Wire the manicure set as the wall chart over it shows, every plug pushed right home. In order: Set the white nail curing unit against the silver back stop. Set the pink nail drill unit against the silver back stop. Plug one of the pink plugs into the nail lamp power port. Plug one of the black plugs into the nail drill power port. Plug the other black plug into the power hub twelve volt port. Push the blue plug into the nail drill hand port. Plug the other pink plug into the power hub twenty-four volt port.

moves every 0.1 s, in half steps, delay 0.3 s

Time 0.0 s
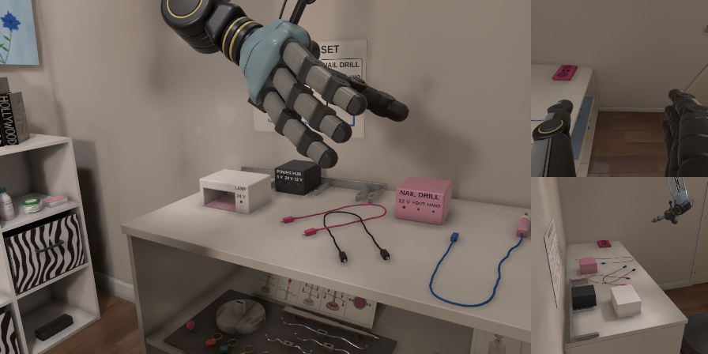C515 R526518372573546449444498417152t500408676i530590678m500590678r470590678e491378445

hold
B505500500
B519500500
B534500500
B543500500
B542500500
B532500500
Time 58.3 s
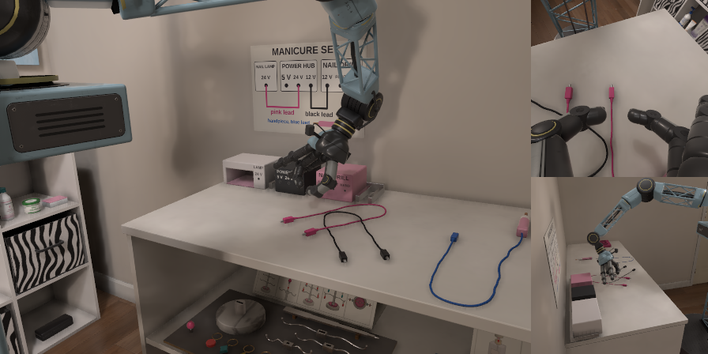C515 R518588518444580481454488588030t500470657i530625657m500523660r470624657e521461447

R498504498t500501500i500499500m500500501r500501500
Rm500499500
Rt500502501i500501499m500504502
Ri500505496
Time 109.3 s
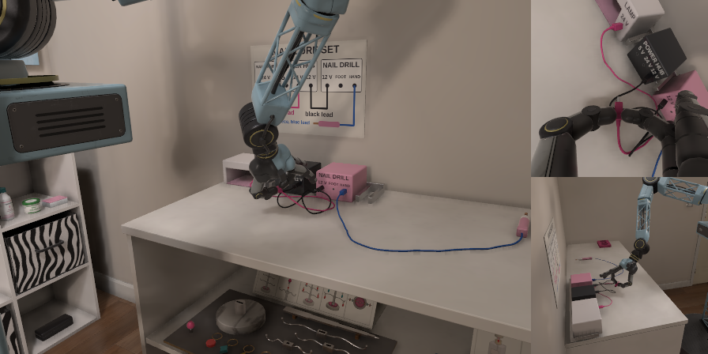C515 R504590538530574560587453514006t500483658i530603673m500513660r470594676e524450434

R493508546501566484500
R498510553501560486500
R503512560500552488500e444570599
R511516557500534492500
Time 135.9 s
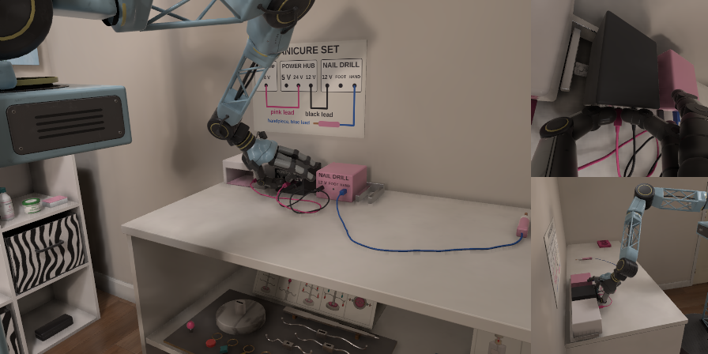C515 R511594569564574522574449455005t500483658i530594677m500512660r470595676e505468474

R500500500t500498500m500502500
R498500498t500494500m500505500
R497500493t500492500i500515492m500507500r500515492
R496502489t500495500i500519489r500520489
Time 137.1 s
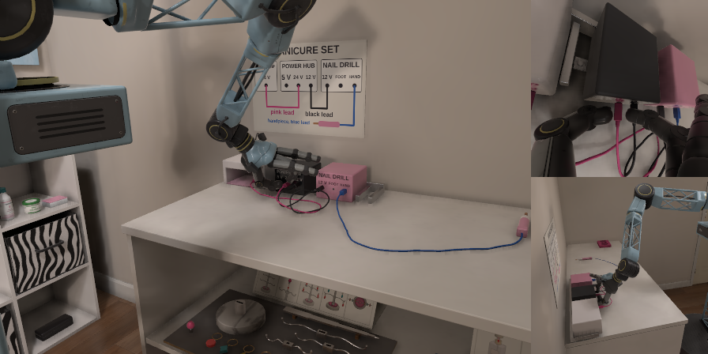C515 R511595567564573522574449455019t500478658i530623658m500519660r470623658e506468474

hold
Ri500501500
hold
Rt500502500m500498500
Rt500505500m500495500
Rm500495500
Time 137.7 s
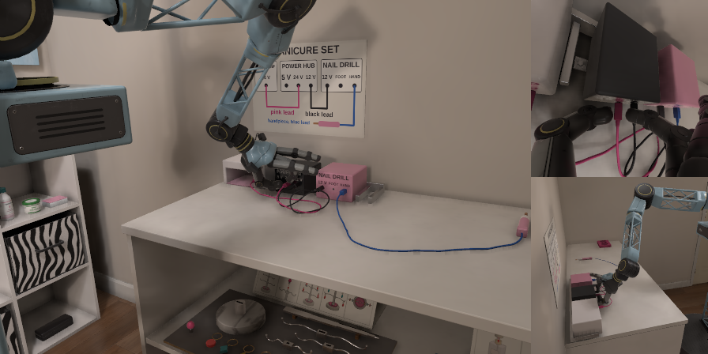C515 R511595567564573522574450455018t500478658i530625656m500519660r470624657e506468474

Rt500504500m500495500
Rt500499500m500495500
Rm500495500
Rt500505497i500498501m500491495r500498502
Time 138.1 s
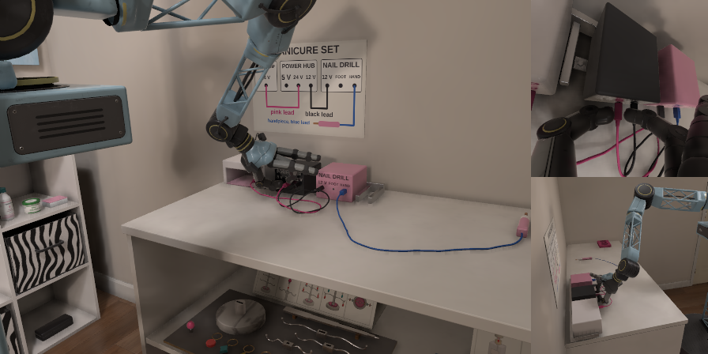C515 R510595567564573522574450455010t500482658i530625657m500515660r470624657e506468474

Rt500512493i500495504m500483488r500494505
Rt500517489i500492506m500477482r500493506
Rt500516491i500492506m500478484r500492506
R500500500t500517490i500492506m500476483r500492506
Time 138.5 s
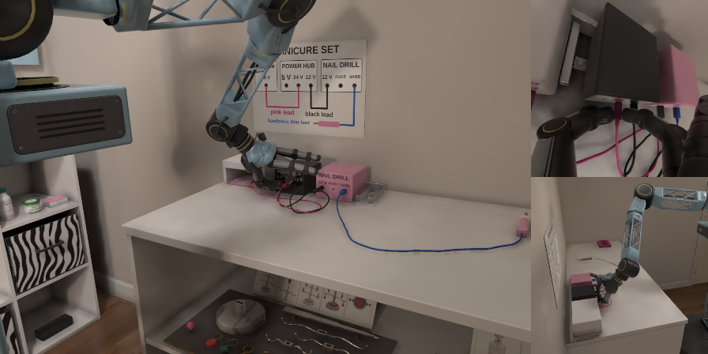C515 R511595567564573522574450455006t500482657i530622659m500511660r470622659e506468474

R502500502i500492505r500492506
R503500505i500492505m500475483r500492505
R505500507i500492505r500492505
R506500509i500492505r500492505
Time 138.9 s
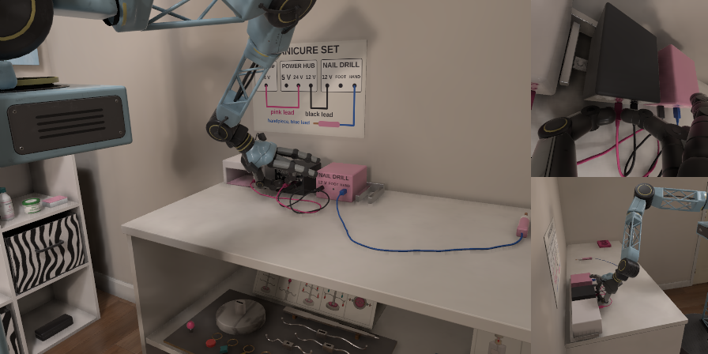C515 R511595567564574522574450455006t500483657i530613666m500512660r470613666e506468474

R508502510i500492504r500492505
R508502510i500492504r500492505
R508502510i500493504r500493503
hold
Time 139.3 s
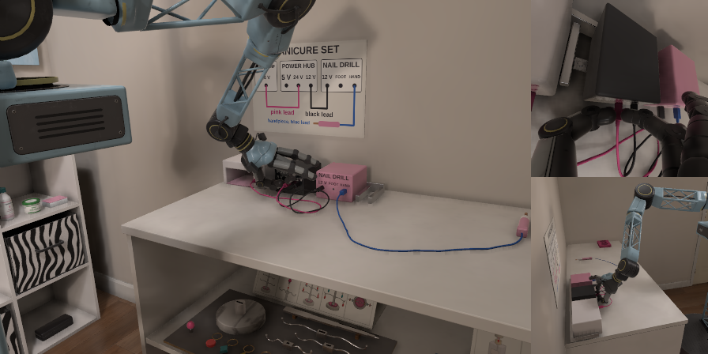C515 R511595567564574522574450455006t500483657i530603672m500512660r470604672e505468474

Ri500495503r500497501
Rr500498501
Rt500512493i500499501m500480487
R507500505t500504498i500501499m500492497r500499500
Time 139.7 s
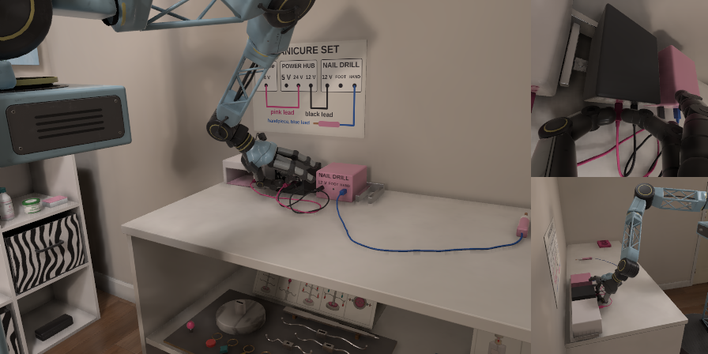C515 R511595567564574522574450455006t500483657i530597675m500512660r470596675e505468474

R504500503t500499500i500502499m500499500r500501499
R502498498m500501500e505506495
R501498494t500499500e505504495
Rt500499500m500502500
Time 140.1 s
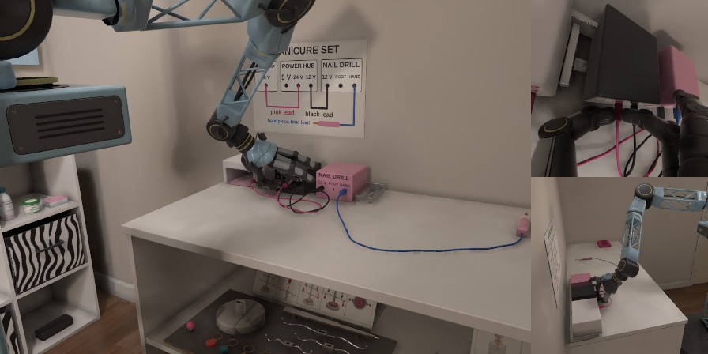C515 R511595567564573523574450455007t500482657i530596676m500512660r470595676e506468474

R499496496t500497500m500504500
R489484492t500493501i500509495m500508500r500510495
R481466484502500502500t500490501i500517490m500509500r500515492
R471442470507500503500t500494500i500520488r500521487
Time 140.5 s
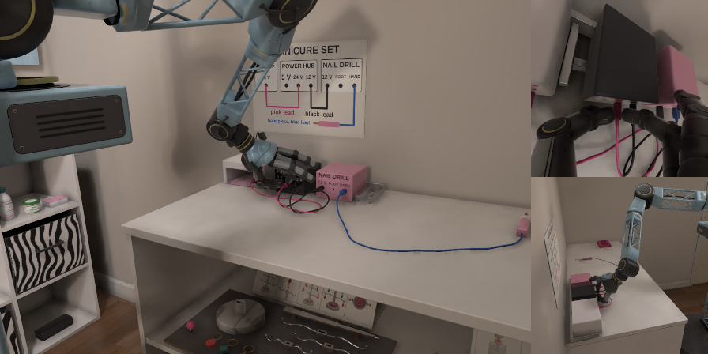C515 R511594567564573522574449455010t500481657i530597675m500514660r470596675e506468473

R466426457513500509500t500499500i500518488m500503500r500518488e527438446
R464420442522498514500i500512491r500513490e543436415
R468422433531496520500i500507494r500508494e555438386
R471426429535494521500e557450373
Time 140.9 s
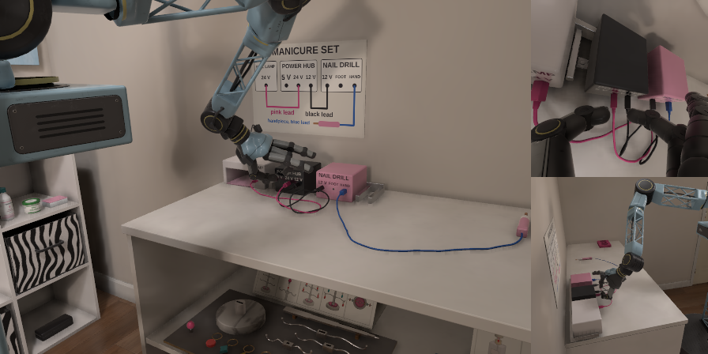C515 R504582560561574528576456452025t500474657i530619662m500522660r470619662e509458467

R469430429535494521500i500502498r500502498e555464366
R466436432533494521500e535452383
R469444437527496518500i500501499r500500499e516442407
R472454446520496512500r500505496e511458425
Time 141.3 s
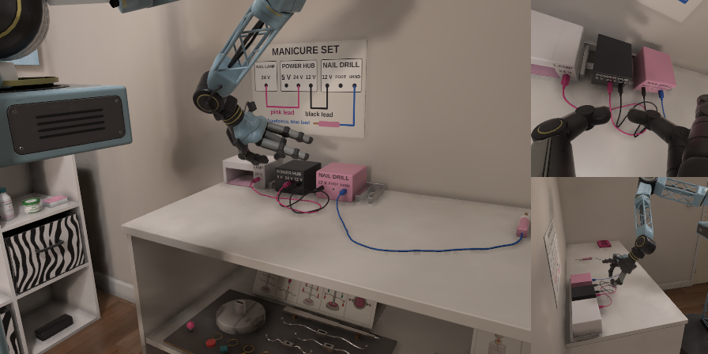C515 R497567546549573548582479447024t500475658i530624658m500522660r470623658e520448443

R479470459r500505496e508478449
R490480476
R496492491
hold
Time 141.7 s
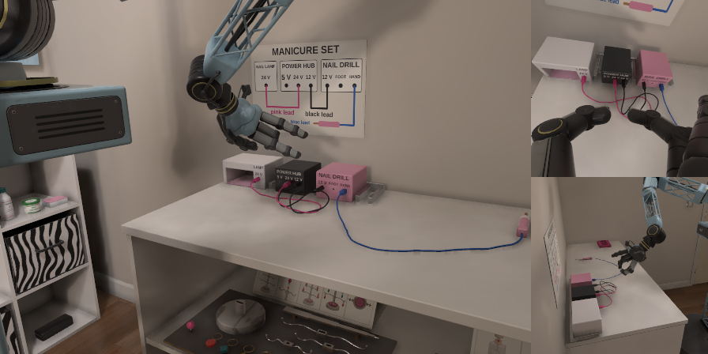C515 R492559536543570557585491447024t500475658i530624657m500522660r470622659e522440427

hold
R500500498
hold
hold
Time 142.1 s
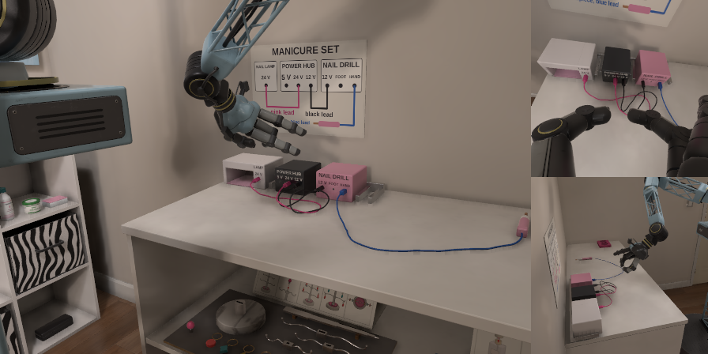C515 R492558535543570557585491447024t500475658i530624657m500522660r470625657e522438426

hold
hold
hold
hold
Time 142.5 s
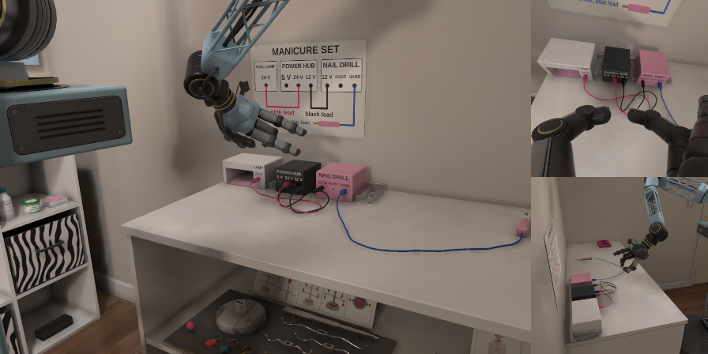C515 R492558535543570557585491447024t500475658i530624657m500522660r470625657e522438426

hold
hold
hold
hold
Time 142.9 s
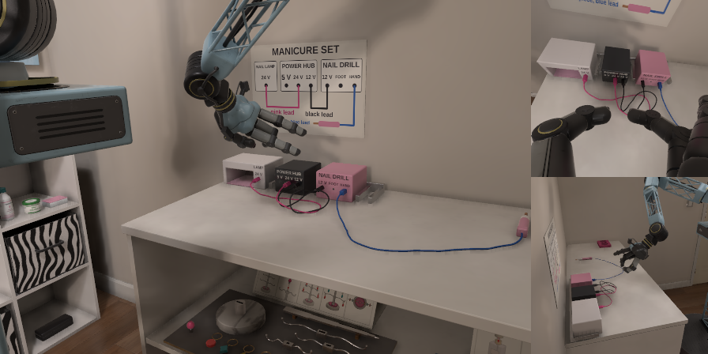C515 R492558535543570557585491447024t500475658i530624657m500522660r470625657e522438426

hold
hold
hold
hold
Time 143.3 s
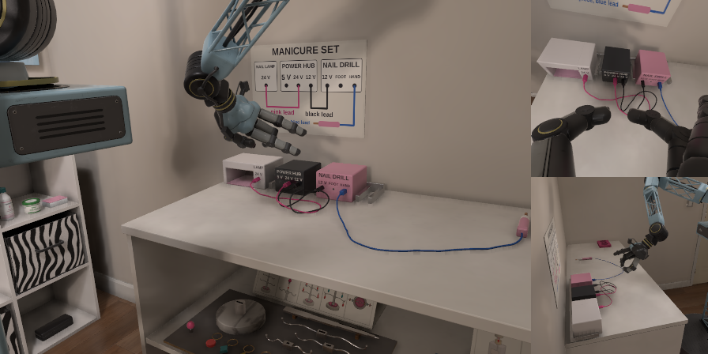C515 R492558535543570557585491447024t500475658i530624657m500522660r470625657e522438426

done
